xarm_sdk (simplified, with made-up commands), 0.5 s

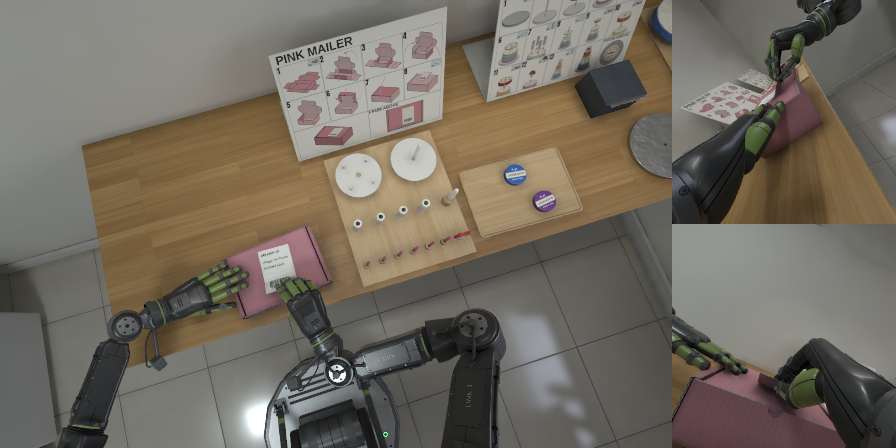R 487 -39 103, 76 34 -56, 60 -2 80, 0, tips 16 40 123, 21 49 125, 4 50 124, -11 47 119, -27 49 109. L 520 126 19, 8 -37 -93, -16 91 -38, 32, tips 55 -104 75, 27 -145 94, 5 -156 98, -17 -148 94, -40 -124 84. Base. Camera 386 -142 1050, 22 -6 -97, -30 -95 0
right.set_servo_cartesian([486.6, -38.7, 103.4, 124.8, -12.5, 105.8])
right.set_gripper_position(0)
right.move_thumb(16.1, 40.1, 123.1)
right.move_index(21.0, 49.3, 125.1)
right.move_middle(4.3, 50.3, 123.8)
right.move_ring(-11.3, 46.7, 118.8)
right.move_little(-27.1, 48.8, 108.7)
left.set_servo_cartesian([519.5, 126.4, 19.1, -157.8, 0.6, -169.7])
left.set_gripper_position(285)
left.move_thumb(55.3, -103.8, 74.8)
left.move_index(26.9, -145.5, 94.2)
left.move_middle(4.5, -156.5, 98.1)
left.move_ring(-17.3, -147.7, 94.4)
left.move_little(-39.8, -123.8, 84.1)
base.move(0.0, 0.0, 0.0)

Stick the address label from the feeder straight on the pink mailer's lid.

right.set_servo_cartesian([487.7, -38.1, 102.8, 124.9, -12.5, 98.9])
right.move_thumb(20.3, 67.2, 110.0)
right.move_index(18.1, 22.8, 109.6)
right.move_middle(4.6, 47.2, 122.3)
right.move_ring(-11.0, 45.4, 118.1)
right.move_little(-27.4, 49.3, 109.5)
left.set_servo_cartesian([518.3, 126.7, 13.6, -159.3, 0.2, -169.8])
left.set_gripper_position(245)
left.move_thumb(55.4, -104.2, 75.0)
left.move_index(26.9, -141.5, 99.0)
left.move_middle(4.5, -151.0, 104.8)
left.move_ring(-18.4, -142.7, 100.0)
left.move_little(-39.8, -122.5, 85.9)
base.move(0.1, -0.1, 0.0)
